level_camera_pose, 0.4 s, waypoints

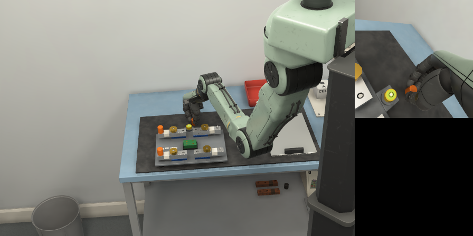R -30 1183 1652, 0 100 -1, -45 1 90, 12, tips 20 39 148, 31 69 150, 8 72 150, -13 50 70. Base. Camera 1222, -5 58 81, 100 8 0
R493796663500600499455501590012t500500500i500500500m500500500r500500500 B500500500

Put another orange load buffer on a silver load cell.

R502784653500600500470500595000t501520493i497489496m500489495r500501498
